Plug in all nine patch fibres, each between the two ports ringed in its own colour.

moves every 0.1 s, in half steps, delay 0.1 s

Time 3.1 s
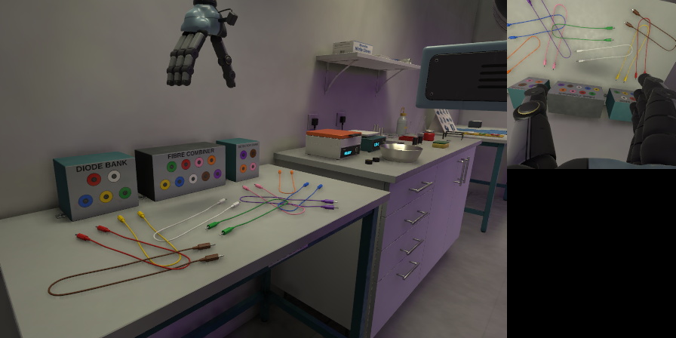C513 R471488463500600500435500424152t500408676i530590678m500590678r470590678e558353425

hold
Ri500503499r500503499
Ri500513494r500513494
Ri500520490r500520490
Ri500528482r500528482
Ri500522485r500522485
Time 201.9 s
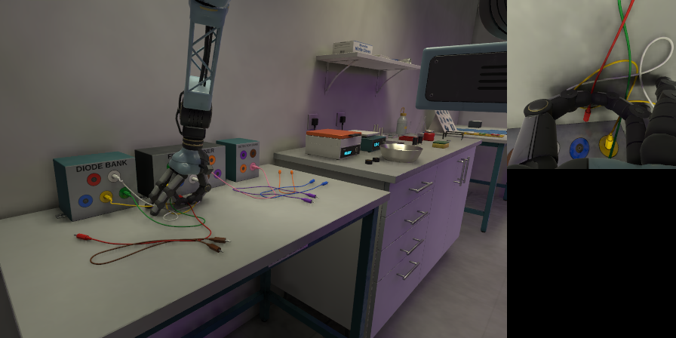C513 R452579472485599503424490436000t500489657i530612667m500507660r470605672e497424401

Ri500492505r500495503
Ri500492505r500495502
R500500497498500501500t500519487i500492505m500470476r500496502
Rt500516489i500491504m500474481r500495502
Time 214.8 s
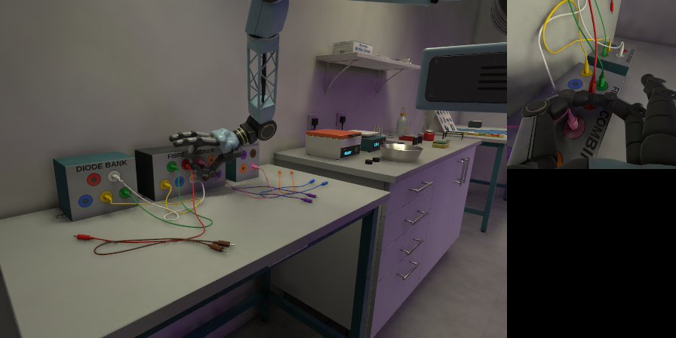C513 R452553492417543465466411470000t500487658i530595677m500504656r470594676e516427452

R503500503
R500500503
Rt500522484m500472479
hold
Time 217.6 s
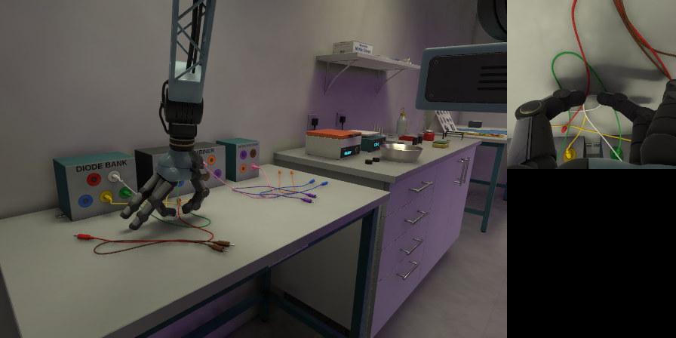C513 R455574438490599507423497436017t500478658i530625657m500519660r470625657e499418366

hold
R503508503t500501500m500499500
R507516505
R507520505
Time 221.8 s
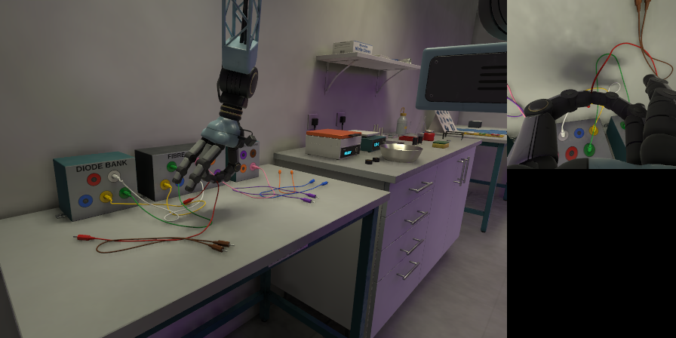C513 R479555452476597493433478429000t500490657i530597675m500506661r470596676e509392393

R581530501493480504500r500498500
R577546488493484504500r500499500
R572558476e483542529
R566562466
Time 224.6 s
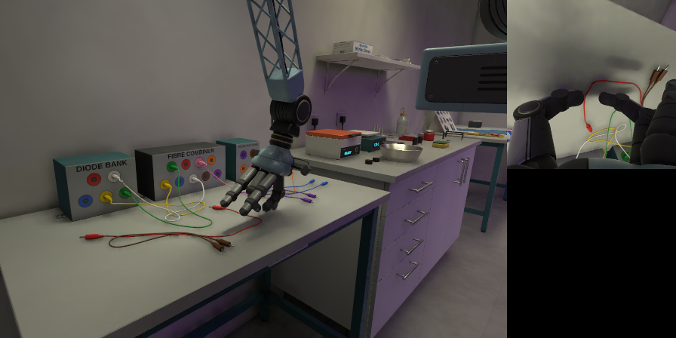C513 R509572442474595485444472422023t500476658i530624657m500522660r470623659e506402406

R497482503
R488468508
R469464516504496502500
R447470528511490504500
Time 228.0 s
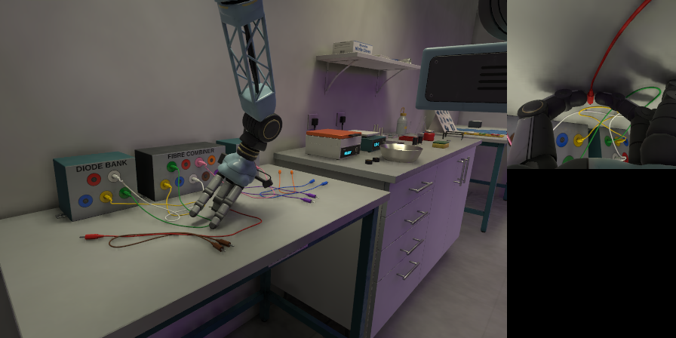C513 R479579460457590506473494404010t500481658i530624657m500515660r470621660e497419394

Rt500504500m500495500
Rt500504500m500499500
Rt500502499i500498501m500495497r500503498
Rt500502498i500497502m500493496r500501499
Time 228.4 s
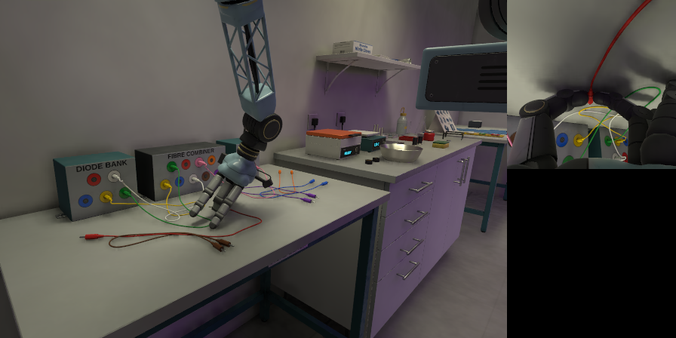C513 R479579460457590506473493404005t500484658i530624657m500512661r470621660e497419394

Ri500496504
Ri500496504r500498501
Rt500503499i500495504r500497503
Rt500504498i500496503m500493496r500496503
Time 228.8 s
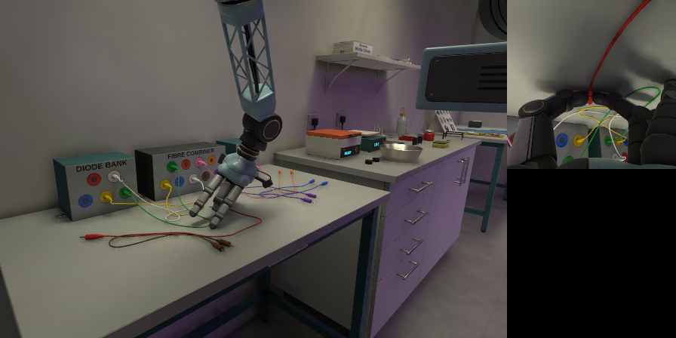C513 R479579460457590505473493404005t500483657i530622659m500511660r470621660e497419394

Rt500505498i500497502m500492496r500496503
Ri500494505
R500500500i500493505m500491495r500497502
R500496500t500506497m500490494
R498482504
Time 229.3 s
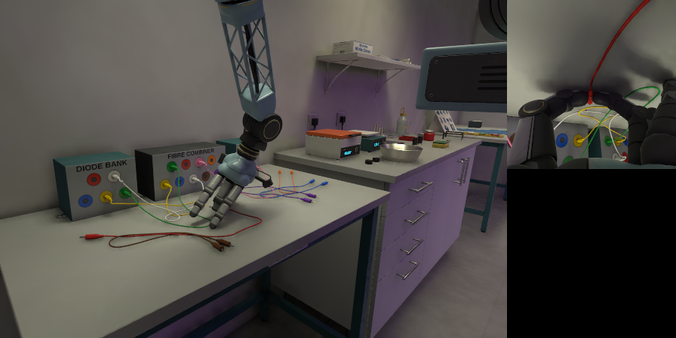C513 R479579460457590505473493404005t500483658i530621660m500511660r470616664e497419395

R497464508499500498500t500507497i500495504m500488494r500498502
R489450515489506502500t500508496i500496503m500488493r500497502
R484444522477512507500i500496503m500487493r500496503e529446560
R482444531464520513500t500509495i500495504m500486492r500495503e530460583
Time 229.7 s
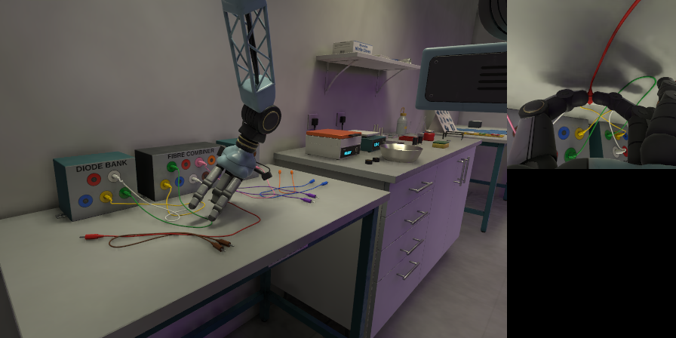C513 R478572461457590503472490405004t500483658i530614665m500511660r470614665e500412398

R479446534454524517500i500495503m500485491r500496503e536470604
R478450538446528523500t500510495m500484491e542482623
R476454540443530526500t500510494m500484490
R478460538443530532500t500511494m500483490r500499500
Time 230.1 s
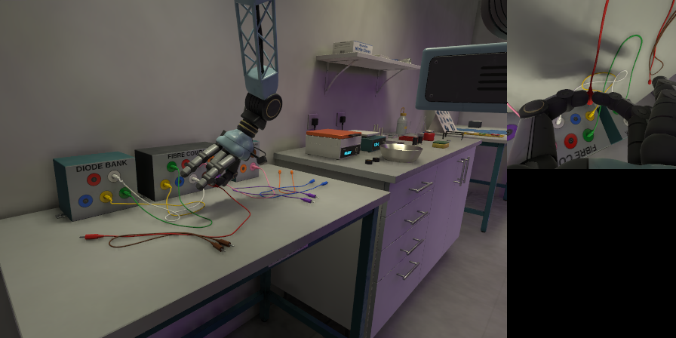C513 R473561467446583485460459418004t500483658i530609669m500511660r470609669e507405417

R476464537444532536500t500512493m500483489
R478474535448530538500m500482489
R479484534454526538500
R478494530468520531500t500513492i500499501m500480488
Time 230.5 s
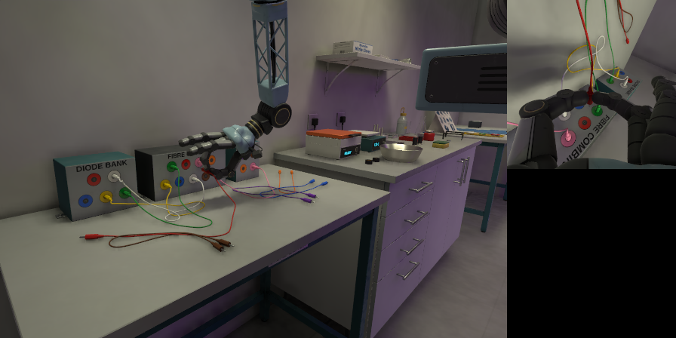C513 R468553475424559472459423451004t500483658i530608669m500511660r470608669e517409442

R480504528482512519500m500480487r500499501
R480508520492506509500
R486510515t500514491i500498501m500479486r500498502
R492506509i500496503r500495503
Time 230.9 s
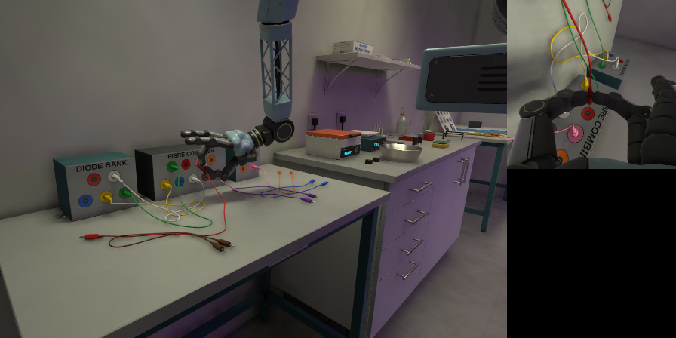C513 R463553480414543472467411468004t500483659i530608669m500511661r470608669e521417454

Rt500512493i500492504m500483489r500493504
Rt500511493i500492505
Ri500493503r500494503
Ri500494503r500494503
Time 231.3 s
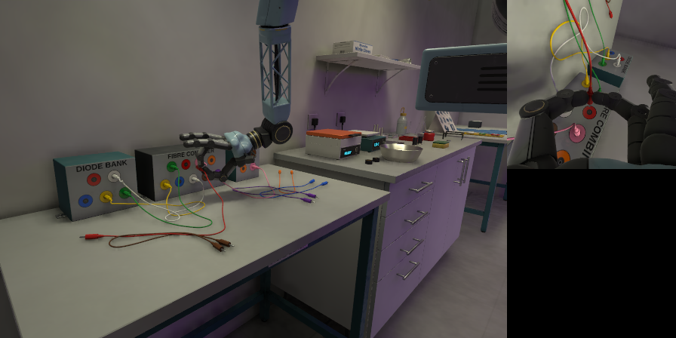C513 R462554482414542472467411468004t500483659i530601673m500511661r470602673e521418455

hold
hold
Ri500512494r500512493
Ri500520488r500520488
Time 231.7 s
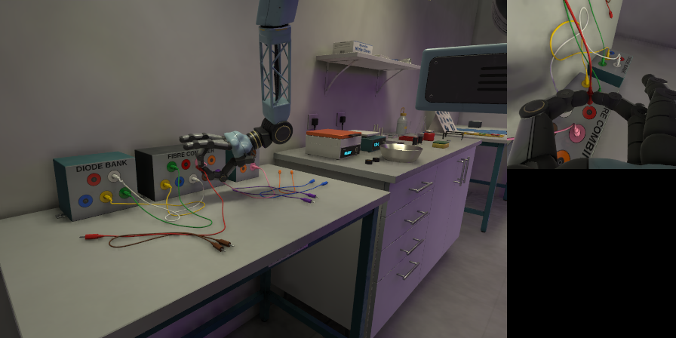C513 R462554481414542472467411468004t500483658i530595676m500511661r470597676e521418455

Ri500520488r500520487
Ri500519486r500519486
Ri500514488r500513489
hold
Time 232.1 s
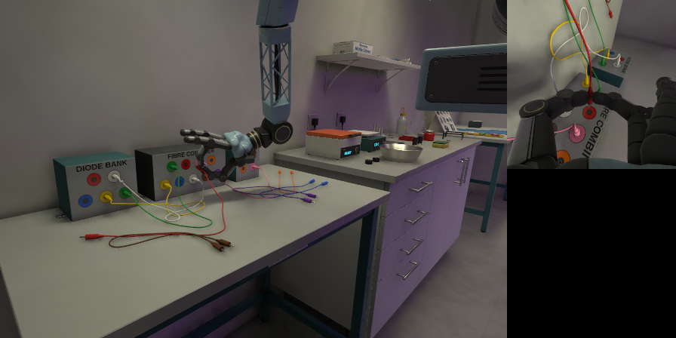C513 R462554481414542472467411468004t500483658i530617664m500511661r470617663e521418455

hold
hold
hold
R491498508495490497500e496512501
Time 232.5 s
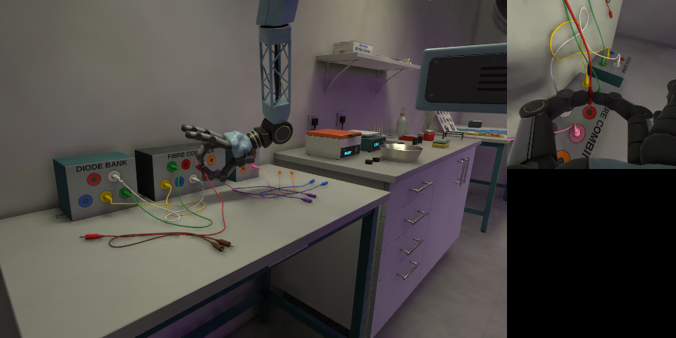C513 R462554481414542472467411468004t500483658i530625656m500511661r470626655e521418455

R483498517492478494500
R479500524491474492500
R478500527491478492500
R480498523493486495500
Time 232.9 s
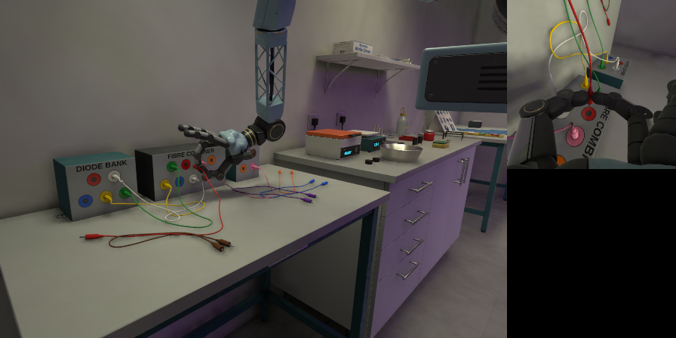C513 R459554484419543460468411468004t500483658i530625656m500511661r470626655e520422456

R482498519
R486502515
R489500512
R491500511
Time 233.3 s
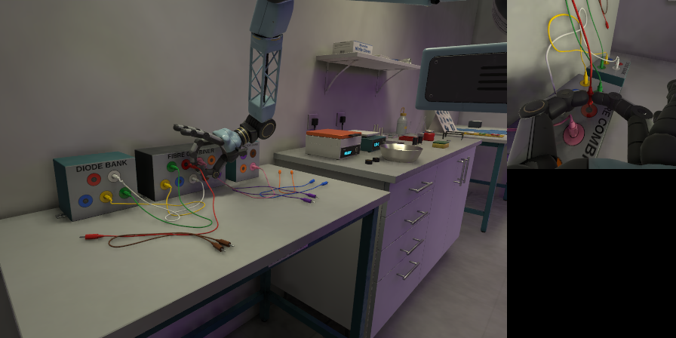C513 R456554488423544454468411469004t500483659i530625656m500511661r470626655e520426458

R492500509
R494500505
R497498503
hold
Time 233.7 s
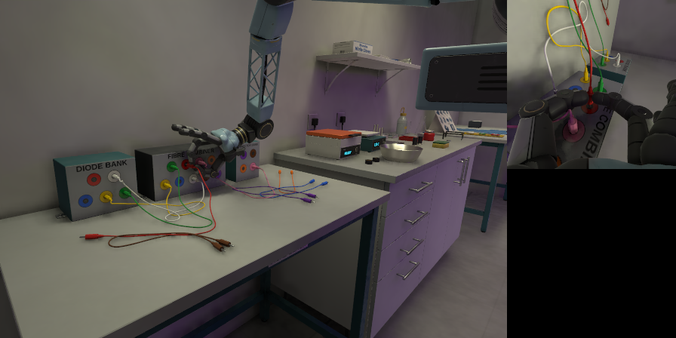C513 R454554490423544454468410469004t500483658i530625656m500511661r470626655e520427458

hold
R501500502492500507500t500503498i500500501m500496498r500499502
R501500502486498512500t500507496i500498503m500490494r500497503
R503500503489498509500t500511494i500494505m500484490r500493506
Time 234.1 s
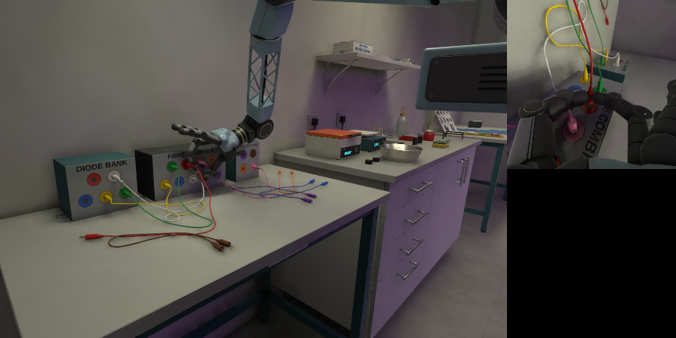C513 R454553490422542453469410471004t500483659i530626655m500511661r470626655e521428459

R500500500495498504500t500516491i500493506m500478485r500493506
R497500500t500518489i500493506m500474482r500492506
R495500504t500516491i500492506m500477485r500492506
R494500505t500518489i500492506m500474482r500492506
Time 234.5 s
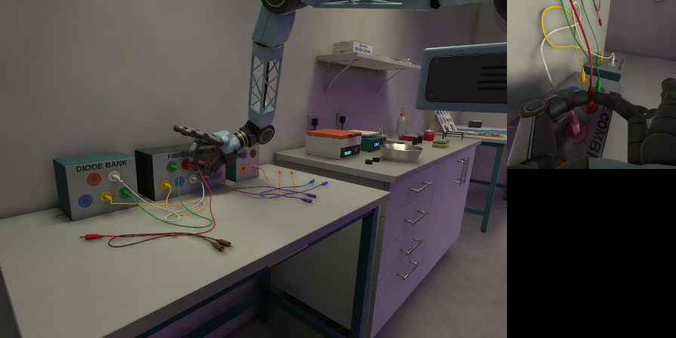C513 R454554490421536450473407475004t500483659i530619661m500511661r470619662e523432462

R494500505t500520487i500492506m500471479r500492505
R492498507t500522485i500492505m500468476r500492505
R491498508t500524483i500492505m500466472r500492505
Ri500492505m500466472r500492505
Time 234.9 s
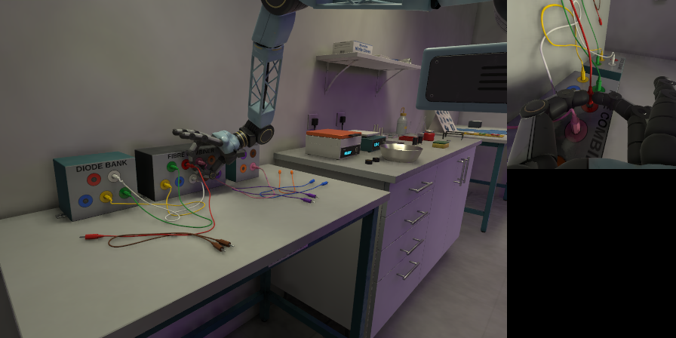C513 R454553491421536450473407475004t500483659i530610668m500511661r470609668e523432463

Rt500525482i500492505m500465472r500492504
Ri500492504r500491504
Ri500495502r500492504
Ri500509494r500509496
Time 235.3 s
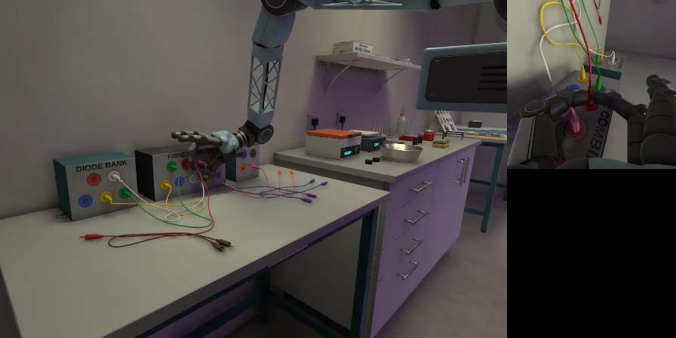C513 R453553491421536450473407475003t500483660i530601674m500510661r470599673e523432463

R494500502i500520487r500519489
Ri500520487r500520487
Ri500517488r500519486
Ri500511491r500513489
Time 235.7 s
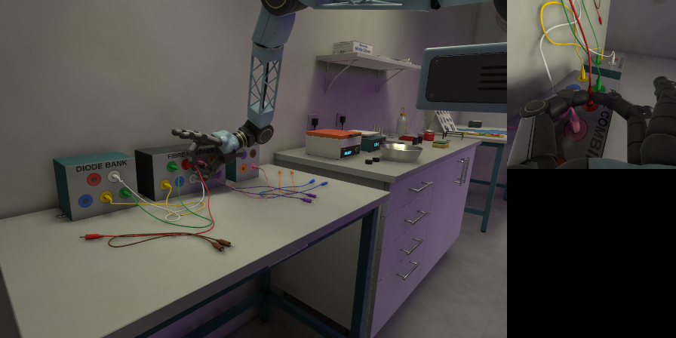C513 R453553491421536450473407475003t500483660i530614665m500510661r470612666e523432463

Ri500508494r500509493
hold
hold
hold
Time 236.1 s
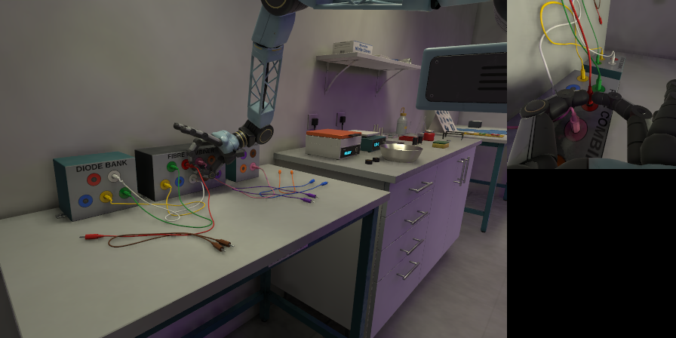C513 R453553491421536450473407475003t500483660i530625656m500510661r470626655e523432463

hold
R496500501501502502500t500502498i500499501m500503499r500498501
R497502500501504502500t500498498m500508499
R499502498501504502500t500498497m500509498
Rt500497498m500508499
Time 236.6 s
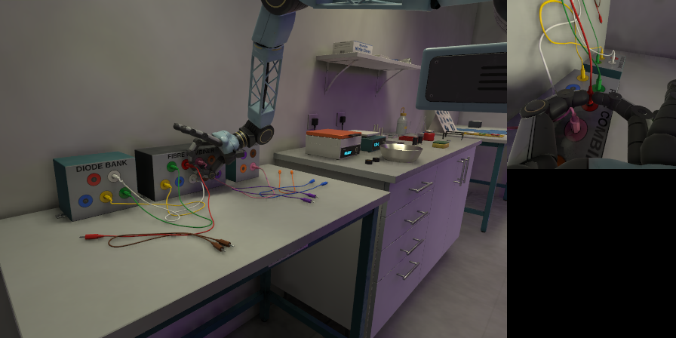C513 R453554491420536452473407475004t500483659i530626656m500511661r470625657e523432463

R502500499501502502500t500497498m500502500r500501500
R503500497m500499501
R511500488501506502500t500499500
R520500477504510502500t500500501
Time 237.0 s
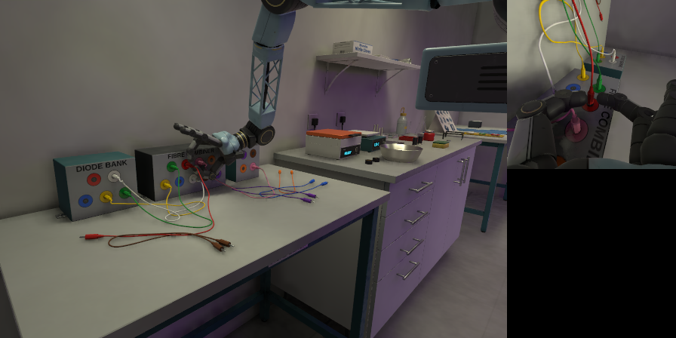C513 R453554491419536453473407475014t500481656i530625657m500518660r470626656e523431462

R522500470510520502500
R519502473513528502500t500501501
R511502482510522502500
hold
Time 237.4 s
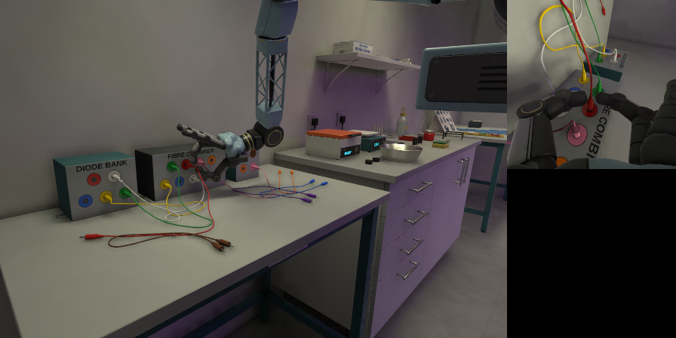C513 R457554486413537467472408473013t500481657i530625657m500517660r470625657e522424459

hold
hold
Rt500501501m500498500
Rt500504500m500495500
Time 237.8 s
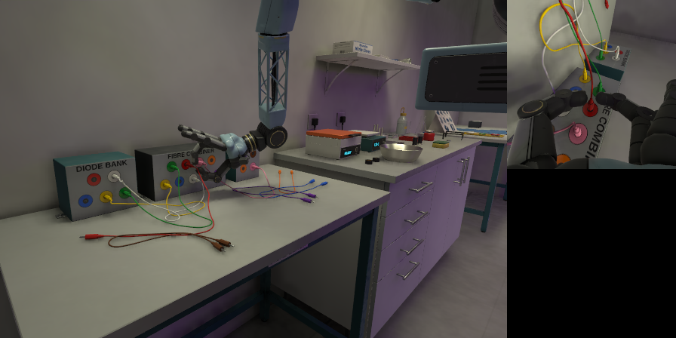C513 R457554485412537471471408473012t500481657i530625657m500517660r470625657e522423459

Rm500495500
Rt500505500m500495500
Rt500504500m500495500
Rm500495500
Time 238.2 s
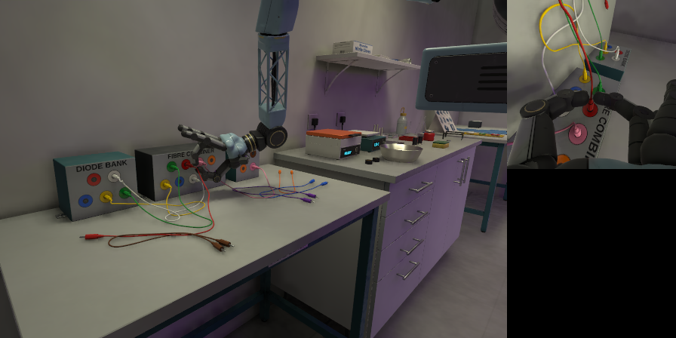C513 R457554485412537471471408473004t500485658i530625657m500512660r470625657e522423459

Rt500504500m500496500
Rt500504500m500497500
Rt500504500m500494500
R495500504t500505500
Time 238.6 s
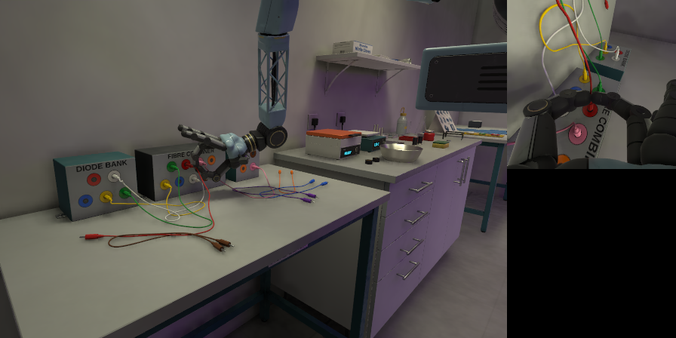C513 R457554485412537471471408473000t500488658i530625657m500508661r470625657e522423459

R491500508t500505499
R488498513t500509494i500497503m500486490r500498502
R483496517t500517487i500493506m500473479r500495505
R480496520t500523482i500493506m500465469r500491508
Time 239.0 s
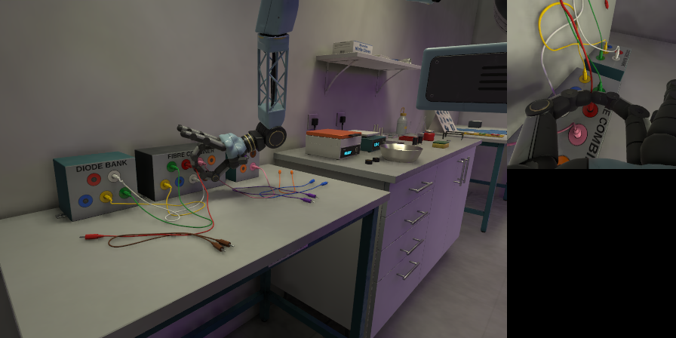C513 R457554486412537471471408473000t500489659i530625657m500508662r470625657e522423459

R479498521i500492506r500491507
Rt500522484i500492506m500465471r500492506
Ri500492506r500492506
Ri500492505r500492505
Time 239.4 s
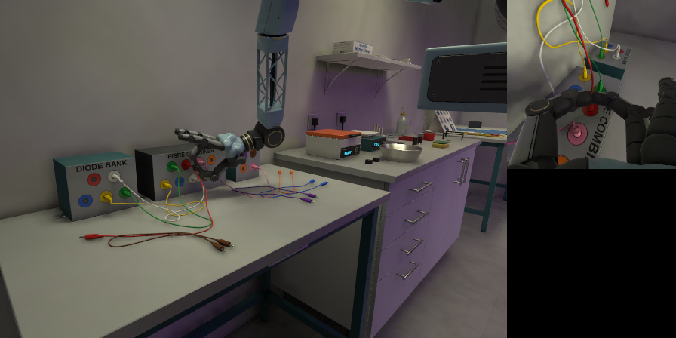C513 R456554487412537471470408473000t500490658i530616664m500507661r470615665e522424459

Ri500492505r500492505
R485496516t500521484i500493504m500466472
R491498508t500514489i500501500m500476481r500503498
R500500500t500498498i500512492m500496494r500513491
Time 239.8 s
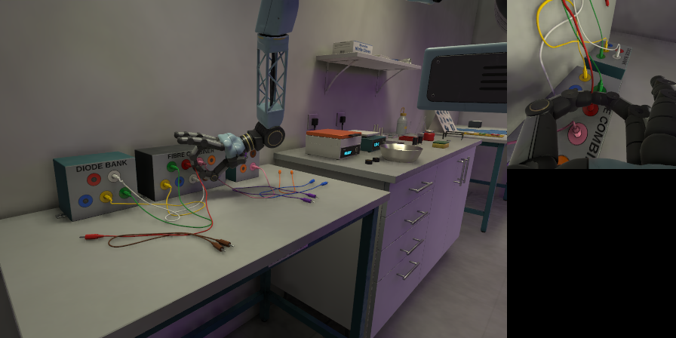C513 R456555487412537471470408473000t500490658i530607670m500507661r470606671e522424459

R504500502t500487501i500516489m500512499r500515489
R510496505t500485502i500513490m500516500r500514489
R521490508t500486501i500509492m500517501r500509492e503498503
R531484508t500493500m500508501
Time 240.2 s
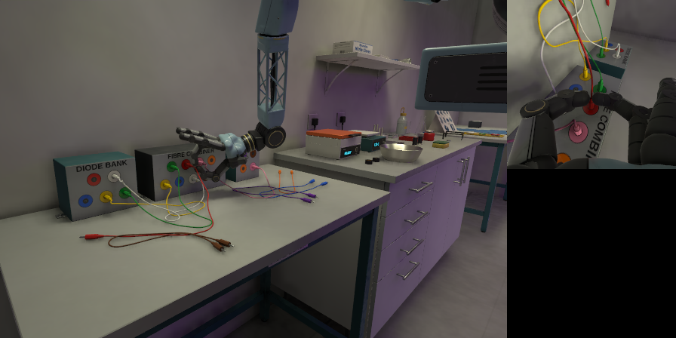C513 R456554487412537471471408473009t500482658i530620661m500515659r470619661e522423459

R536474495t500498499i500505496m500502500
R535462480500498500500m500499500
R524460452502496499500
R506462428503494495500i500502498
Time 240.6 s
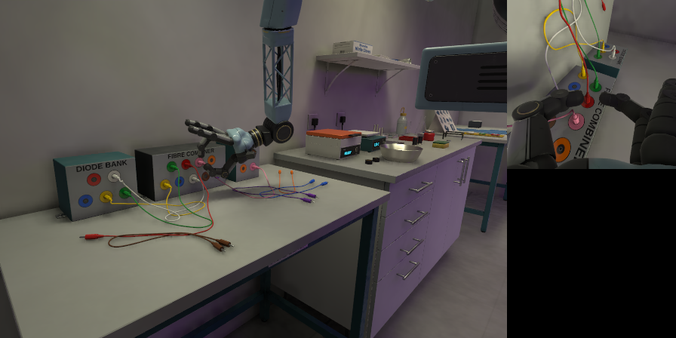C513 R462550487412537471471408472024t500475658i530622660m500523660r470624657e524418459

R481470405509486489500
R463478391518478484500
R449492390525472480500e458448388
R443500396528470478500e458458383
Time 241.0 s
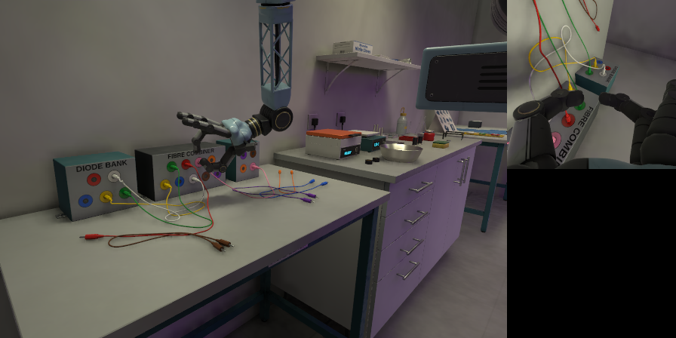C513 R461543468417545466468413463023t500476658i530625657m500522660r470625657e520405445

R437506404531468478500e462468384
R435510408532468479500e466476386
R431516412534468484500e466488389
R428522412535468485500e467498390
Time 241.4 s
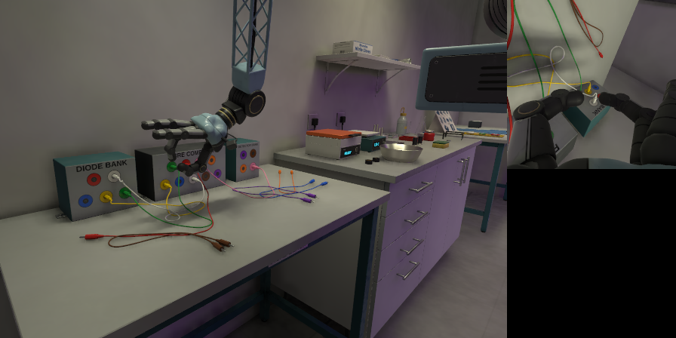C513 R449544447434564461467429438023t500476658i530625657m500522660r470625656e512398422

R427526417536468487500e472506392
R427528420538468488500e473516393
R428532425540466491500e474524395
R429536432543464494500e474534398
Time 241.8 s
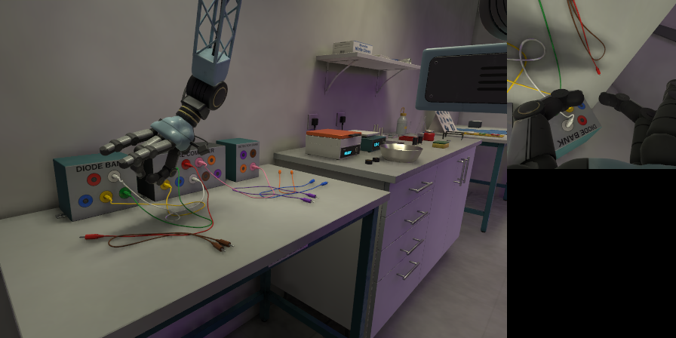C513 R434550430449579466479450416023t500476658i530625657m500522660r470625656e506400399

R432542438544464499500
R434550443544464501500
R443556454537470502500
R454562466527478503500
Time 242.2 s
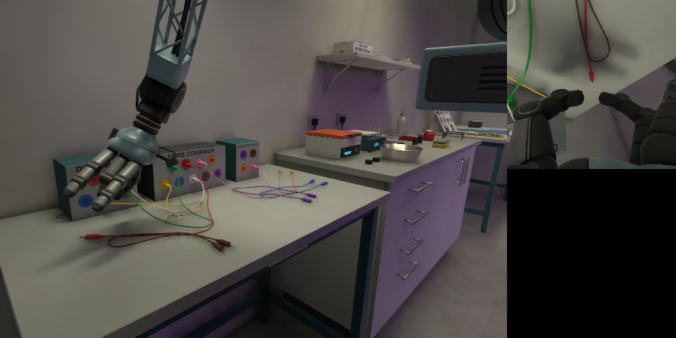C513 R419559417459589480503479402023t500476658i530625657m500522660r470625656e501408379

R471560483517488504500
R486554493
R497540500
R501524502
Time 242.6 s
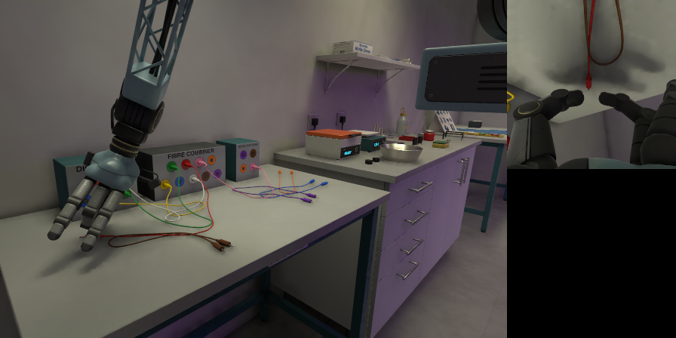C513 R412571412460591487515493401023t500476658i530625657m500522660r470625656e497420373

R501512502
hold
hold
hold
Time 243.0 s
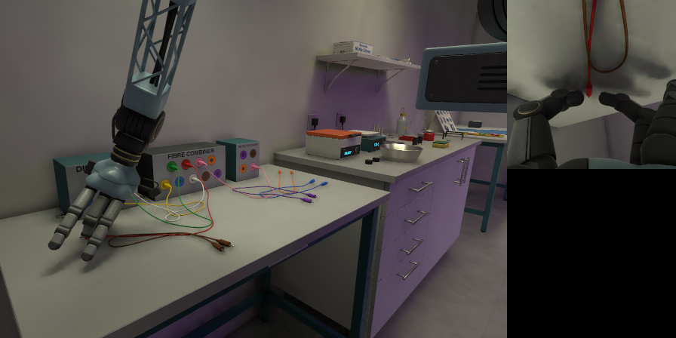C513 R412575412459590487514493401023t500476658i530625657m500522660r470625656e496422374

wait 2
R501504502
R503510503
R503516503
R501516502
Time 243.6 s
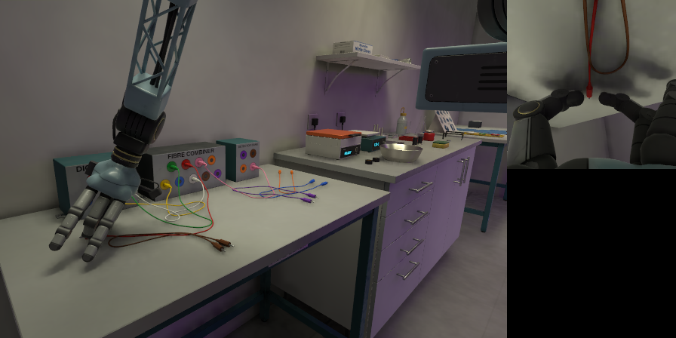C513 R412576412459590487514493401023t500476658i530625657m500522660r470625656e496423374

R502512499
R502506499
R503504500
hold
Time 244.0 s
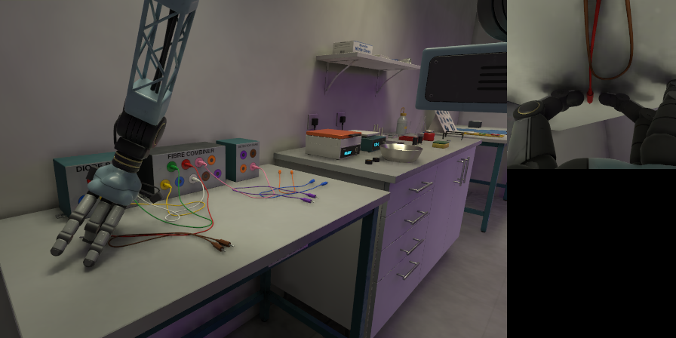C513 R412578412459590487514493401023t500476658i530625657m500522660r470625656e496425374

hold
hold
R499500498502500499500t500503500m500497500
Rt500504500m500495500
hold
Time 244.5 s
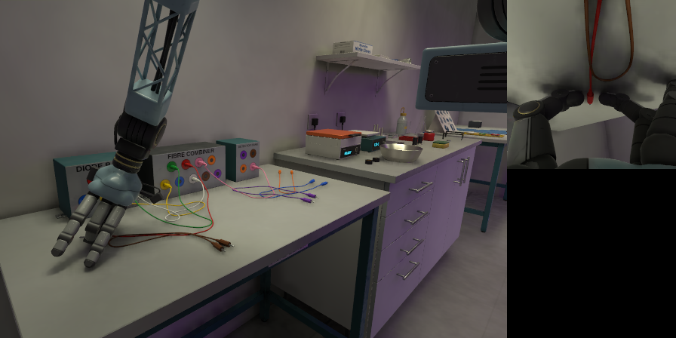C513 R413579412459590488514493401023t500476657i530625657m500522660r470625656e496425374

R500502503t500504500m500495500
Rm500495500
R500500500t500503501
Rt500503501m500495501
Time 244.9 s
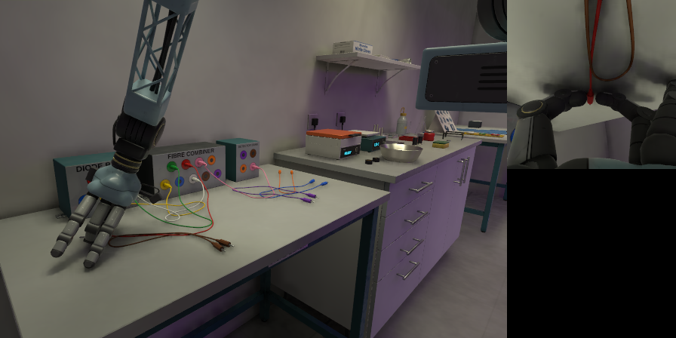C513 R412579412460591488514493401013t500480657i530625657m500517660r470625656e495425374

Rt500503500m500495500
Rt500504500m500495500
Rt500502498i500499501m500495497r500499501
Ri500496503r500497503
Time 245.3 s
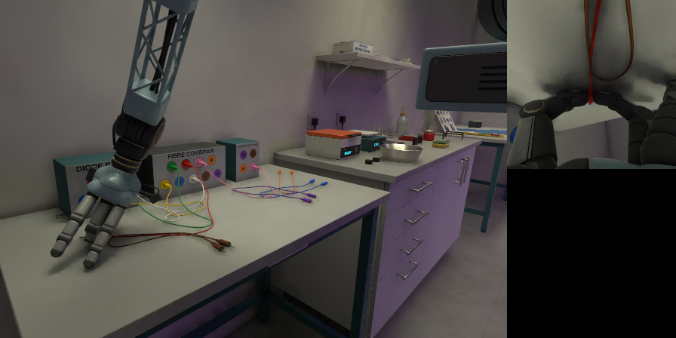C513 R412579412460591488514493401005t500483658i530625657m500512661r470625656e496425374

Rt500503499i500495504m500494497
Rt500503499i500495504r500496504
Ri500494505r500494505
Rt500504498r500494505
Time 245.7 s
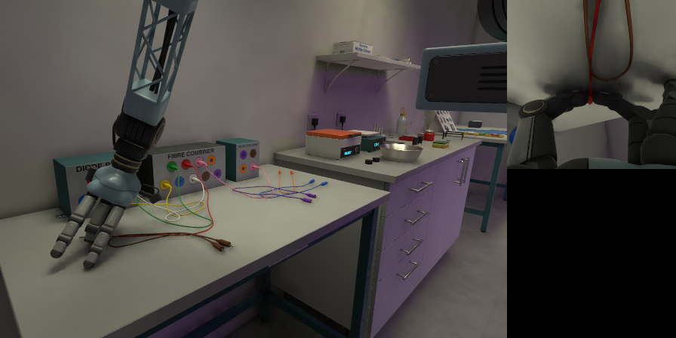C513 R412579412460591488514493401005t500483658i530622659m500511660r470622659e495425374

Ri500494505m500494496r500496503
Rt500505498i500494505m500493496r500497502
R498500501m500492496r500497502
R498496501t500506497m500491495
